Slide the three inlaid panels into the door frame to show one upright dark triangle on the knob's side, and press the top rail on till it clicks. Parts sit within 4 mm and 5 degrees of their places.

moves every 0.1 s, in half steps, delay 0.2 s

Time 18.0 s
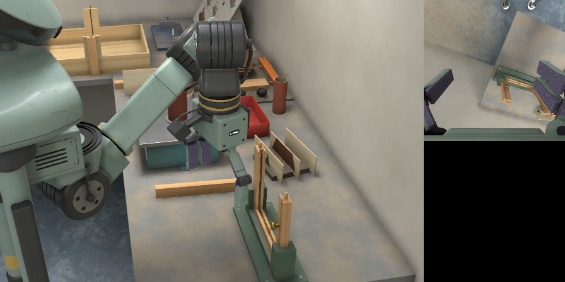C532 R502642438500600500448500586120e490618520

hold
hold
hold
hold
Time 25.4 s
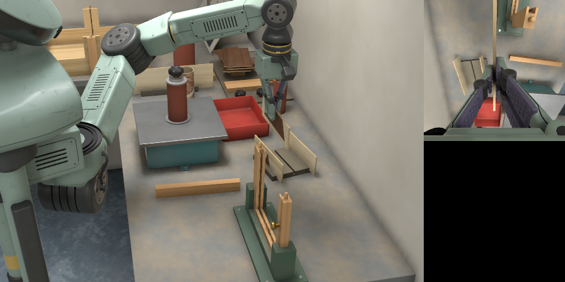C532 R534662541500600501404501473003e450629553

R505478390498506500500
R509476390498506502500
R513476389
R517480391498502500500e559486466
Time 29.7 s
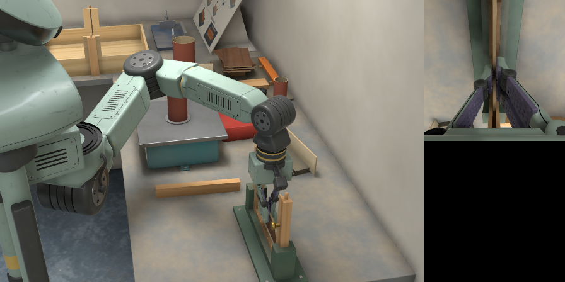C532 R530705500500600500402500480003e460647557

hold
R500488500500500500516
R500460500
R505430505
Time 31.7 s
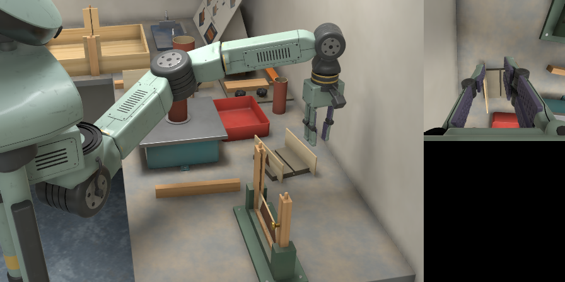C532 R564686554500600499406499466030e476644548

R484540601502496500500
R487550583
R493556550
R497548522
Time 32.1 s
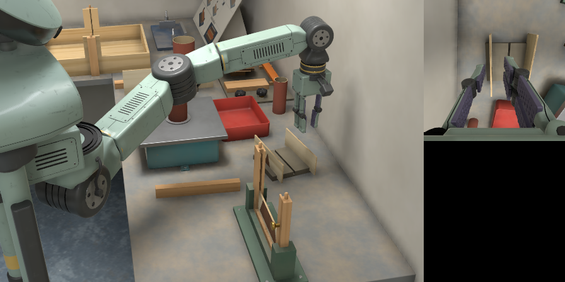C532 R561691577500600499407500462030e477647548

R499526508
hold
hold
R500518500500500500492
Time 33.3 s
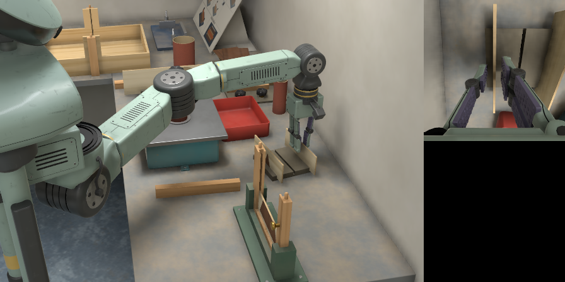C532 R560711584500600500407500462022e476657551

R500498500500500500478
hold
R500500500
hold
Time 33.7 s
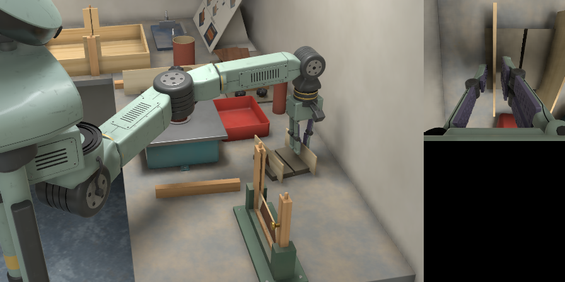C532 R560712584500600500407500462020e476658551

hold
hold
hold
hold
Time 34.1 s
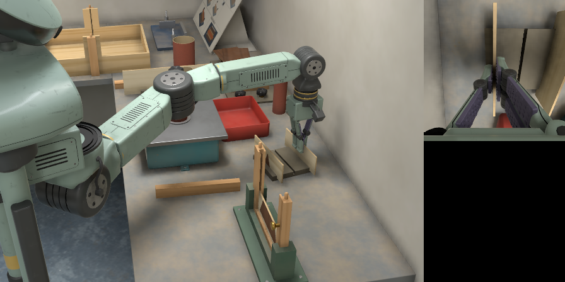C532 R560712584500600500407500462003e476658551

hold
hold
R500468500
R500434500500498500500
R499408496500486500500
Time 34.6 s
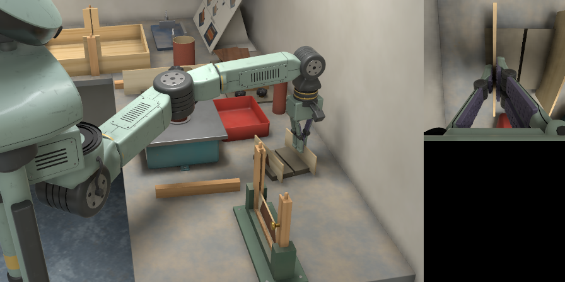C532 R560712584500600500407500462003e476658551

R499400490500470500500
R498398482500450500500
R498406473500432500500
R497412461500422500500
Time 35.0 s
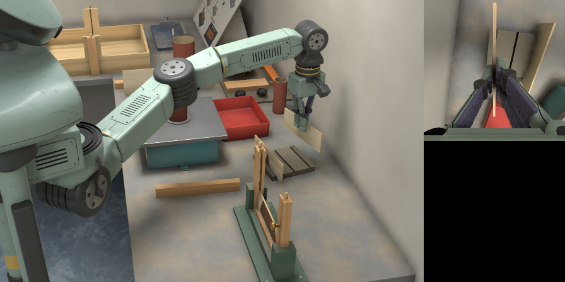C532 R560692582500600500415500448003e477649549

R497422451500422500500
R497434437500420500500
R494450426498420502500
R495464419498420500500
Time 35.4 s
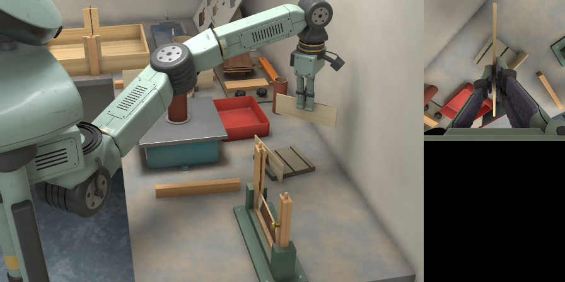C532 R559674573500600501456501410003e477639546

R492472412498420500500
R488478408498420500500
R486480409498420500500
R480480410498418502500
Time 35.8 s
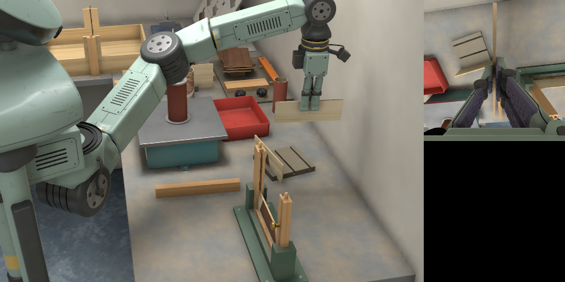C532 R558666555500600501514501401003e472632546

R476480412498420502500
R470480413498420500500e478474497
R465480414498420500500e480486501
R461480416498420500500e485496504
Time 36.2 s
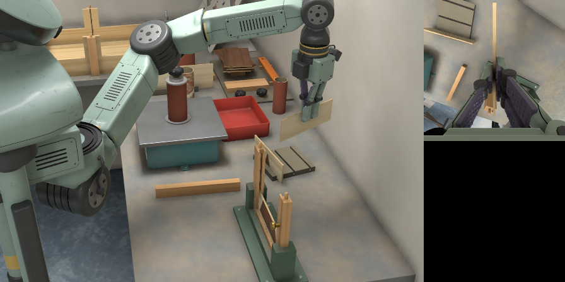C532 R554662538500600501562501421003e467625545

R459482420498420502500e487496504
R454482421498422502500e487496504
R450482422498426502500e487498504
R445482418498438500500e488498502
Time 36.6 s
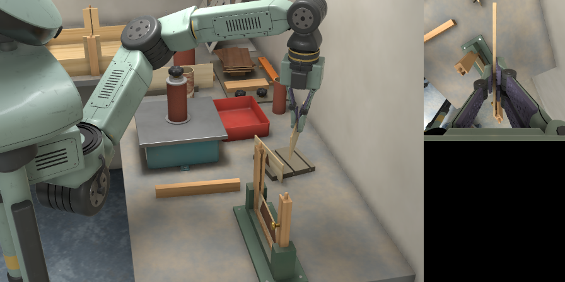C532 R545657518500600501597500477003e463622545

R445486418498454500500e486486496
R455498433498474502500e488486496
R470508455e501504504
R485510476e507512505
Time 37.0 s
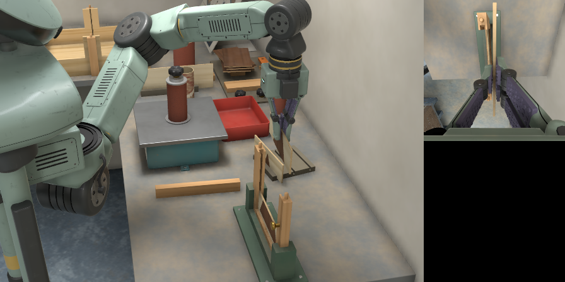C532 R534654503501600501599499516003e459620545

Re504508503
hold
R500500500500500500500
R500502500
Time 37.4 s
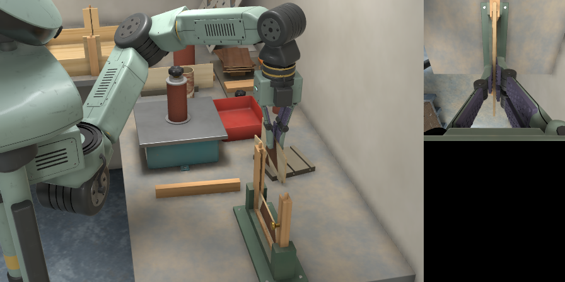C532 R530656496500600500598500519003e459621546

R500518500
R500534500
R500540500
R500542498
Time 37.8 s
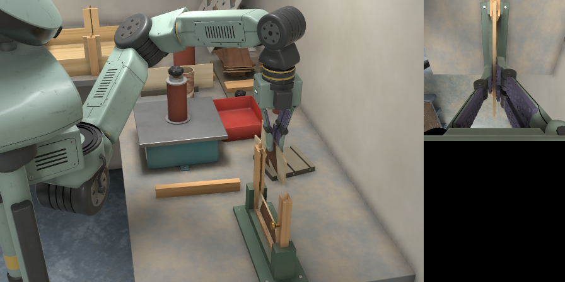C532 R530658496500600500598500519003e459622546

R500554500
R500568500e502532518
R500580500e503538519
R500582500e502536516
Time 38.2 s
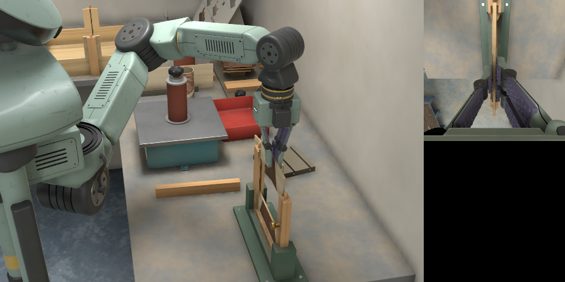C532 R530669496500600500598500519003e459625548

R500574500e502532514
R500558500
R500540500
R498528500
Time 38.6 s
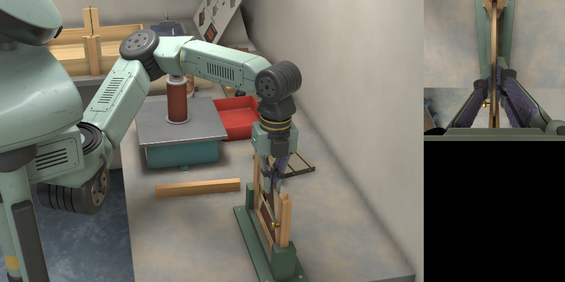C532 R530686496500600500598500520003e460633552

R500514500
hold
hold
hold
R500500500
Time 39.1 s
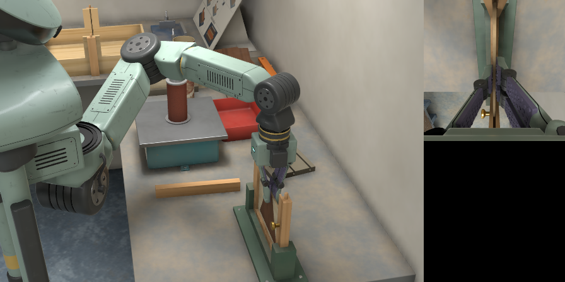C532 R530690496500600500598500519003e460635553

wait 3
R500500500500500500510
R500500500500500500508
hold
hold
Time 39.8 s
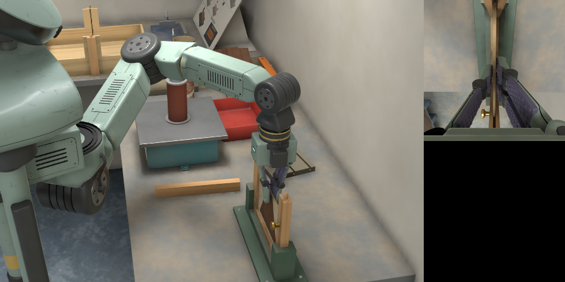C532 R530690496500600500598500519010e460635553

R500488500500500500516
R500460500
R507438511
R524434534500498500500
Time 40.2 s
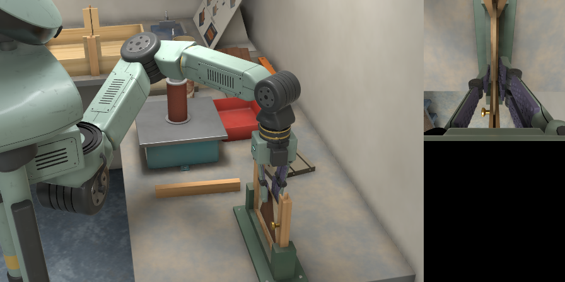C532 R530688496500600500598500519017e460635553

R543450556500496500500
R557480570500494500500
R562504581500492500500
R559518583502492500500e524524501
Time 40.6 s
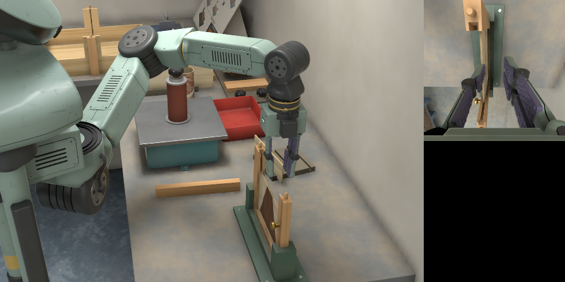C532 R535677503500600500598500521030e460630551

R556524588502492500500
R546526591502492500500
R531528597502492498500
R513528599500492498500
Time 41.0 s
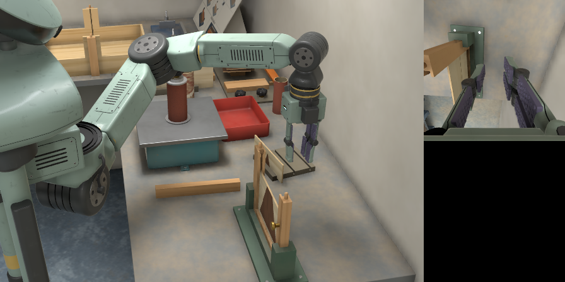C532 R549680523499600499596501527030e465635551

R496528600500492498500
R480526600502492498500
R468526599502492498500
R459526593502494498500
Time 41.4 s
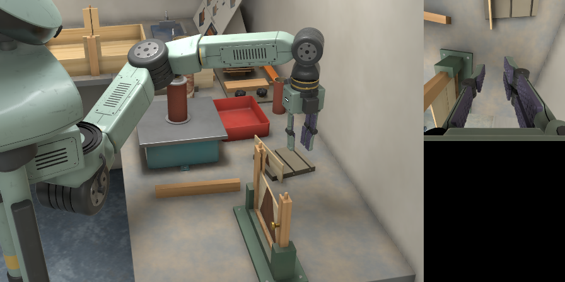C532 R551685545500600499594501533030e463639553

R456528589502494500500
R454534589500496500500
R459538577
R473542551
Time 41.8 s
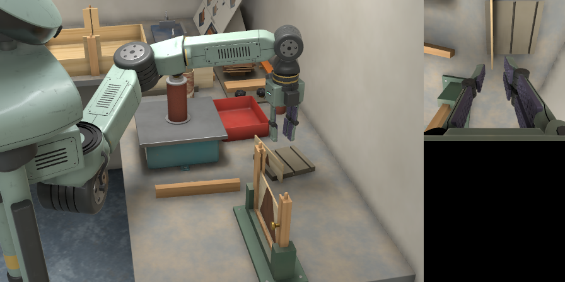C532 R542691565500600500593500537030e454642557

R487538524
R497522508
hold
hold
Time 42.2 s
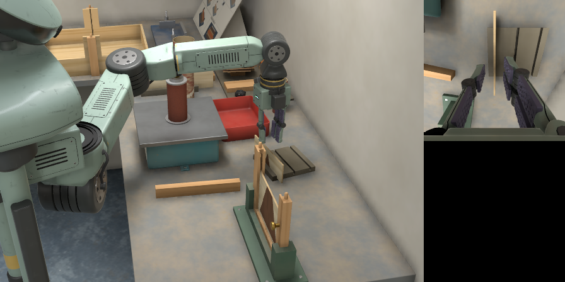C532 R537699574500600499593500538030e448647560

R500518498500500500492
R500538498
R502544500
R500538500e499528506
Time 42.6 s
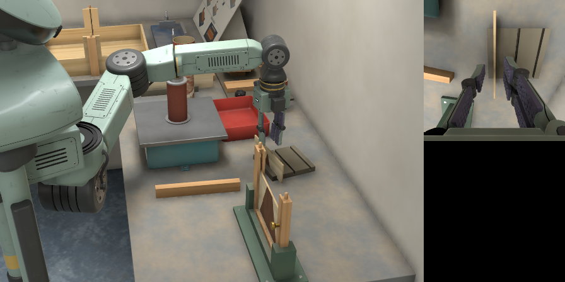C532 R537701574500600500593500537030e448648560

R500534498e501522504
R500532500e497516504
R500518500
hold
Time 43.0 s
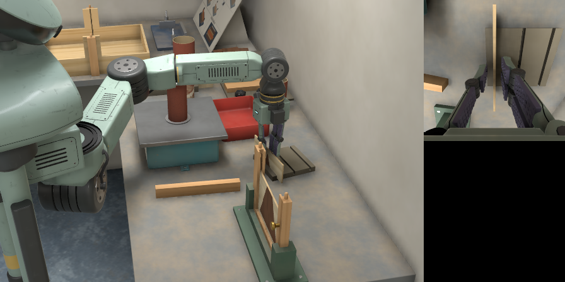C532 R537711574500600500593500537022e448653561

R500500500
R500500500500500500478
hold
hold
hold
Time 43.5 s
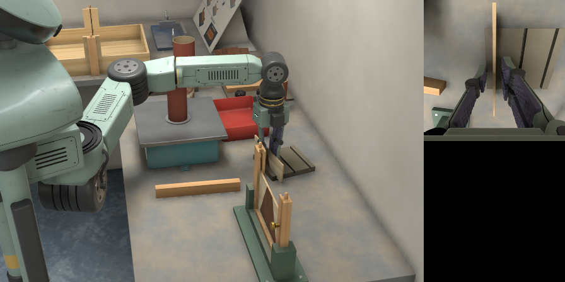C532 R537712574500600500593500537022e447654562

hold
hold
hold
hold
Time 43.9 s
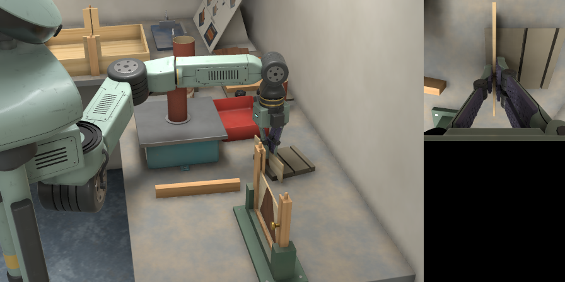C532 R537712574500600500593500537004e447654562

hold
hold
R500468500
R500436500
R500412498
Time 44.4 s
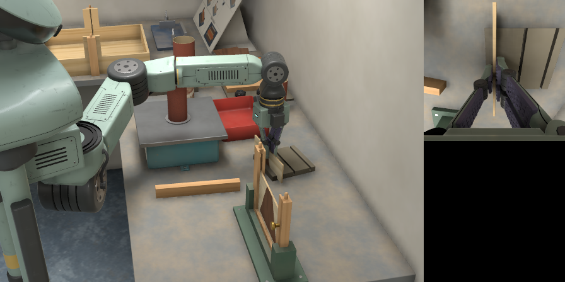C532 R537712574500600500593500537003e447654562

R499404492500502500500
R498400484500506500500
R498402473500506502500
R498408459500506502500
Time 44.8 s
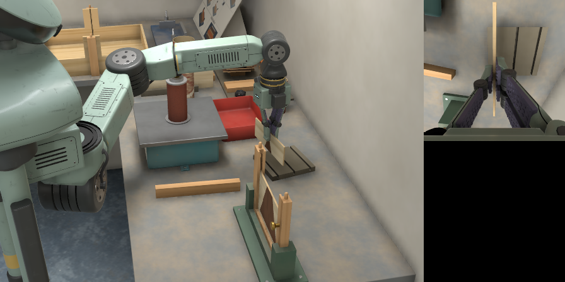C532 R537695573500600500593500537003e448646560

R495414445500508500500
R493428430500508500500
R492442422500506502500
R492456410500506502500
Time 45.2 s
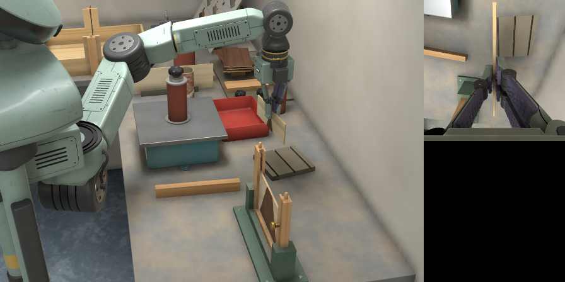C532 R536675565500600500595500532003e448635556

R493466402498508500500e501482490
R492472400498508500500e505486491
R491476402498506502500
R492474400498506502500
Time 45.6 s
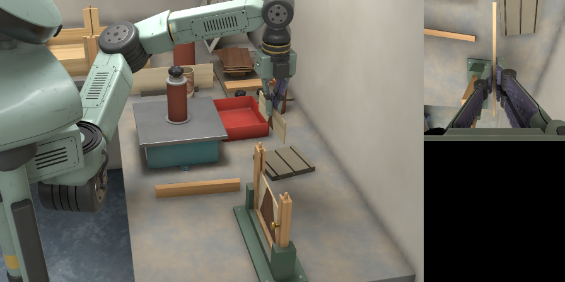C532 R535664546500600501596500527003e448629554

R491474402498508500500
R491476402
R491478402498504500500e525480481
R492478400500504502500e540500487
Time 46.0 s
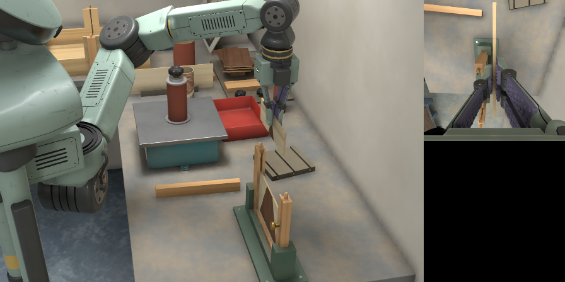C532 R533660527500600500597500523003e450624550

R493484406e544504488
R494496425e530498488
R495506447498500500500
R498508471
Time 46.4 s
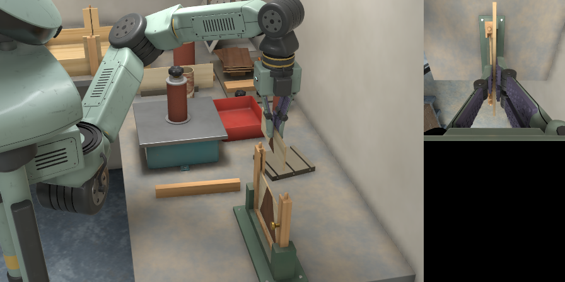C532 R531654504500600501598500520003e457622547

hold
R500500500
hold
R500502500
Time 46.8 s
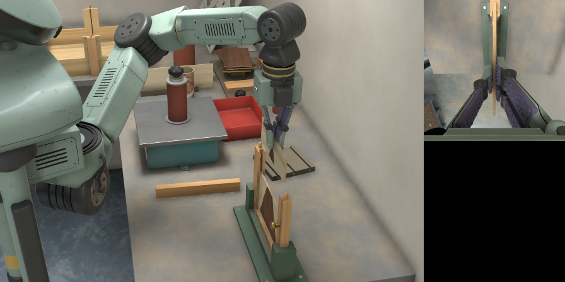C532 R530655496500600500598500520003e460621546

R500516500
R500532500
R500536500
R500538500
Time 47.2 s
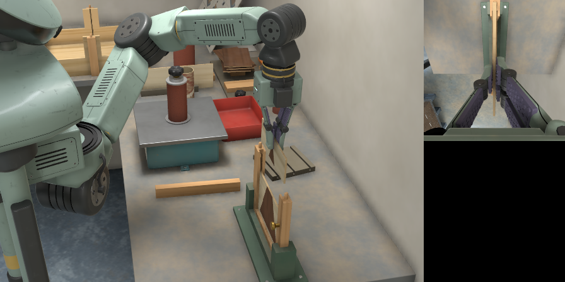C532 R530657496500600500598500520003e459621546

R500544500
R500548498
R500546500
R500540500
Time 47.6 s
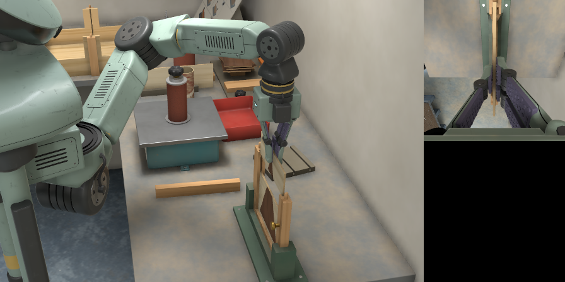C532 R530666496500600500598500520003e459624548

R500532500e505520509
R500524500
hold
R500504500
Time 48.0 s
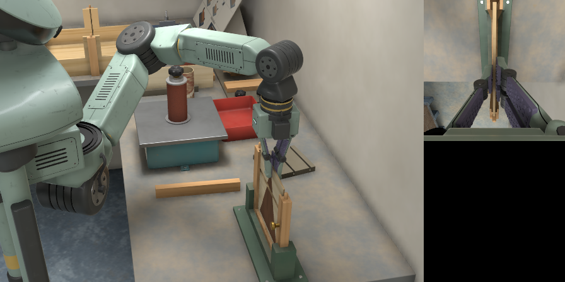C532 R530674496500600500598500520003e459628550

hold
hold
R500500500
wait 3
R500500500500500500510
R500500500500500500508
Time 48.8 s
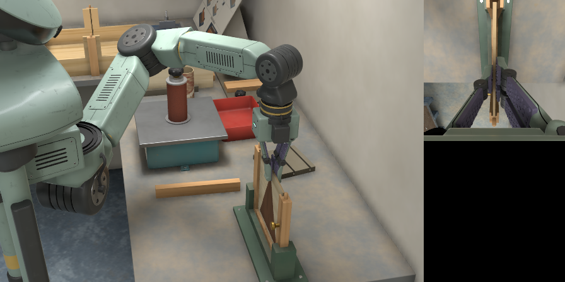C532 R530676496500600500598500520003e460629550

hold
hold
R500488500500500500531
R500458500
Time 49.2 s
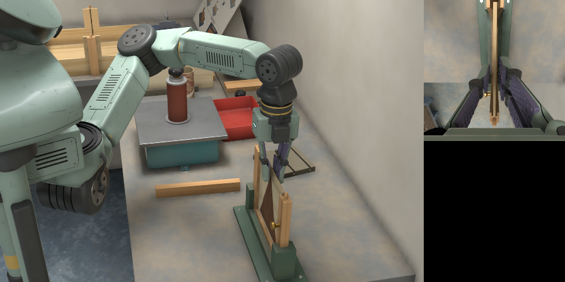C532 R530676496500600500598500519014e460629550

R494430503500504500500
R476416513500516500500
R454428526500530500500
R432468539500544500500e452526530
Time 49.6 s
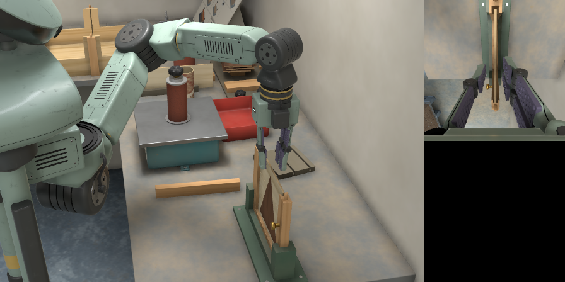C532 R529665497500600500599500517031e459626549

R416504551500556502500
R413530557500560502500e414548539
R417542559502562502500e390526525
R425546564502562502500e383514512
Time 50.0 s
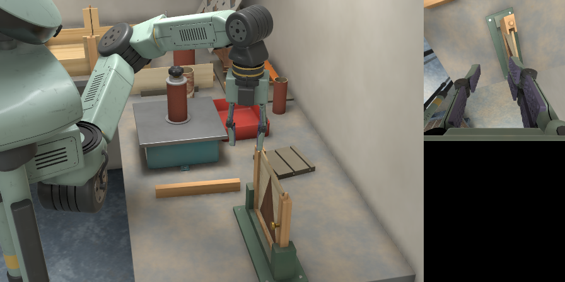C532 R517659504501600500599499488045e448630554

R433548576500564502500e384516506
R448544582500560502500e403526503
R458546585500560500500e412524496
R466552586500562500500e419510487
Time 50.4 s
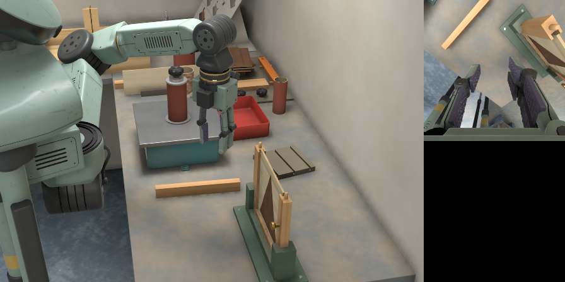C532 R499670521500600500580500440045e424635558

R470562583500562500500e433516489
R476576571502562500500e450532495
R482588554502558500500e462536499
R489596537502548500500e473540502
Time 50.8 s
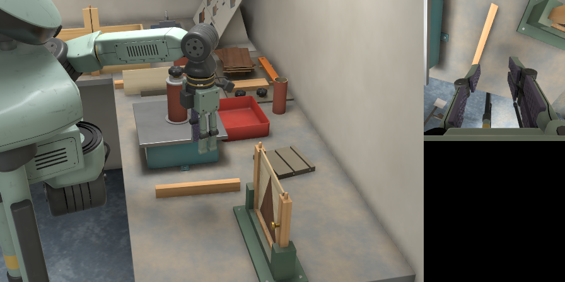C532 R491682538500600499545499411045e406640556

R493594523502534500500e483552508
R497578510500518500500e491544507
R500552502e497526504
R500524500
